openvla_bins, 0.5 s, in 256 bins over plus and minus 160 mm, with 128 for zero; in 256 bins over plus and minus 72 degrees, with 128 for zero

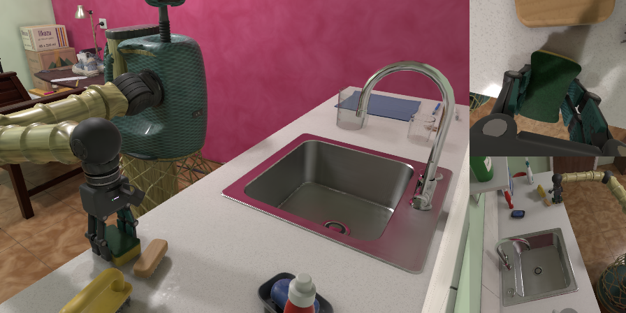R -254 179 740, -1 90 44, -58 35 -74, 53. Camera 1429, 1 -89 -45

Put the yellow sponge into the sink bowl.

168 101 178 128 128 128 118
